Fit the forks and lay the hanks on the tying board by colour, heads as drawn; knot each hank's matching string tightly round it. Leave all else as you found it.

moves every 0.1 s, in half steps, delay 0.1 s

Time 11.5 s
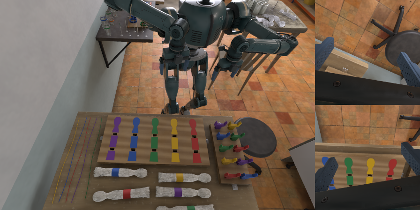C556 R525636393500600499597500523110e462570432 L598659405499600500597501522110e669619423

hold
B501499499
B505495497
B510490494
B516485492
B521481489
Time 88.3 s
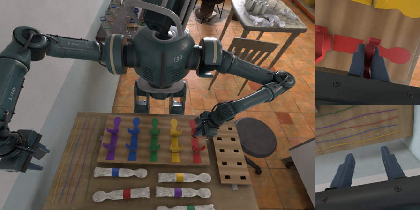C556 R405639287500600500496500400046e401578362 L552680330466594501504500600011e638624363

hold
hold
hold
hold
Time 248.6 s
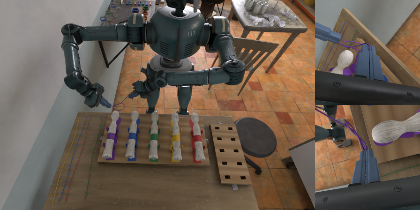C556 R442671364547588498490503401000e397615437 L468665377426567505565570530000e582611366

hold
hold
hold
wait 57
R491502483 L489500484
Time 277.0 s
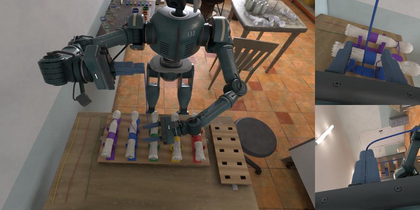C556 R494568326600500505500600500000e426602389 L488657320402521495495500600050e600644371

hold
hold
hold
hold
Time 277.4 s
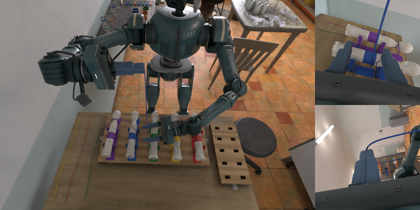C556 R494568326600500505500600500000e426602389 L488657320402521495495500600050e600644371

L500500500500500500460
L500500500500500500460
L500500500500500500460
L500500500500500500460
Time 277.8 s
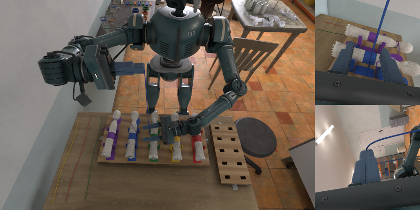C556 R494568326600500505500600500000e426602389 L488657320402521495495500600040e600644371

hold
hold
hold
hold
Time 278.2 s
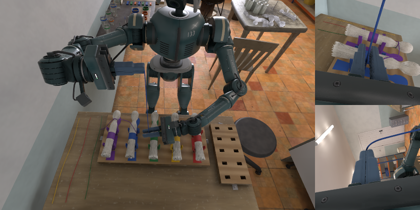C556 R494568326600500505500600500000e426602389 L488657320402521495495500600004e600644371

L500500500493502500500
L500498500478506499500
L500498500468508499500
L499496502463508499500
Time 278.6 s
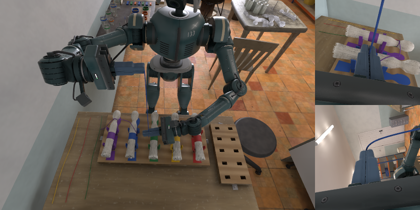C556 R494568326600500505500600500000e426602389 L488657320402521495497507600000e599644371

L500492500461508498500
L500486500461508498500
R494508501506500499500 L502474501467508500500
R482528504514500501500 L505454504479504501500
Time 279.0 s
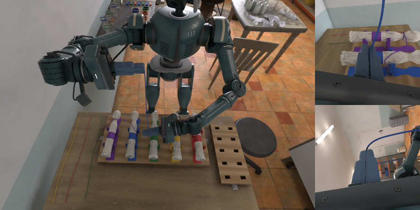C556 R494568326600500505500600500000e426602389 L488655320402521495503535594000e599645371

R466546505524500501500 L508434509488502503500e523468493
R456560504532500501500 L510418513490502507500e526462492
R458568503534500501500 L512412511487502507500
R463570499536500502500 L512406511487502507500
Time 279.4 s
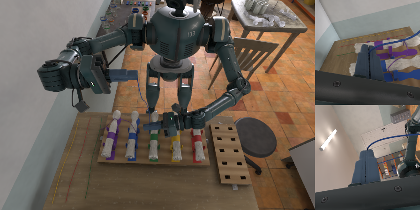C556 R488577327600500505499599516000e421606392 L490642322402518495504546588000e603640370

R473570492536500502500 L509406512482504507500
R487568485536500502500 L507406510474504508500
R497570478534500501500 L506408509467504510500
R503570472534498501500 L504410508466502509500
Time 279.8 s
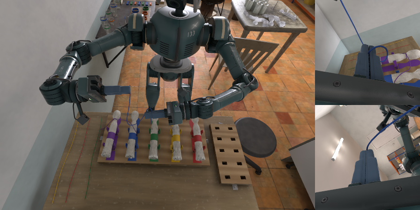C556 R482592325600500504498591541000e418612395 L492622324401512495503559581000e606632369

R511564468533500503500e522512474 L501414508467502507500
R521554463533500503500e529506475 L501418506471502508500
R538542461533500503500 L500430503478502509500
R562528462533500503500 L498446499490502507500
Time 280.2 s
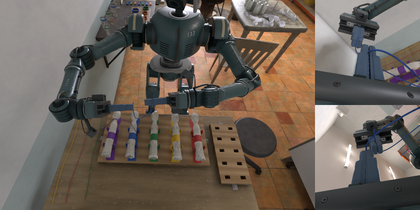C556 R484605318600500505497578563000e423616390 L492603326400504495500577564000e606627368

R583516470529500502500 L496462495501502506500
R595504487522502501500 L497476490509500504500
R590500501516502502500 L500490480515498504500
R572500505512500501500 L499496464520500503500
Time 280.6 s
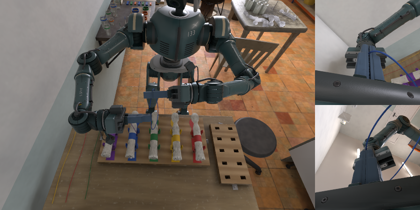C556 R500609312600500505496563578000e431616383 L492595325400500496497578563000e603624367

R546500502507500500500 L501502446524500501500
R520500500 L501514426530500500500
L502530421534500501500
R498500499 L500550427536500502500
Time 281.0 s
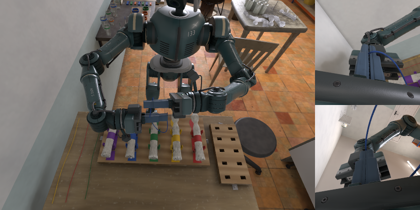C556 R511609313600500505496558582000e434616382 L492595314400500496497565576000e596623366

L498566443536498502500
L495582466534498501500
L495584484532498501500
L495568494524498501500
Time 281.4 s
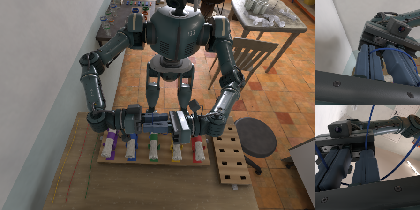C556 R511609313600500505496558582000e434616382 L492609302400500496496543590000e586626366

L495546496517500501500
L497522500508500499500
hold
hold
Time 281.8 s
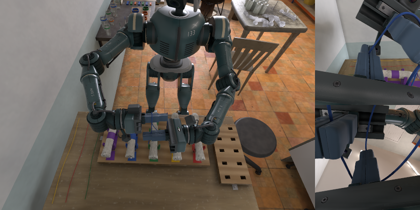C556 R511609313600500505496558582000e434616382 L491619301400500495496530595000e585631367

hold
hold
hold
hold
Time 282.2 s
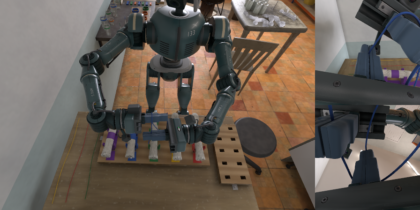C556 R511609313600500505496558582000e434616382 L491619301400500495495531595000e585631367

hold
hold
hold
hold
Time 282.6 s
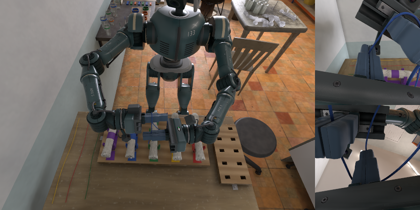C556 R511609313600500505496558582000e434616382 L491619301400500495495531595000e585631367

hold
hold
hold
L500500500500500500516
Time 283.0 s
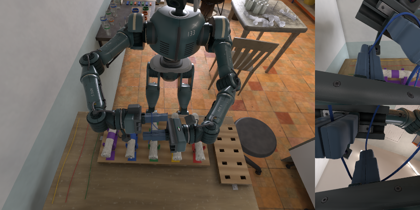C556 R511609313600500505496558582000e434616382 L491619301400500495495531595000e585631367

hold
hold
hold
L503500500
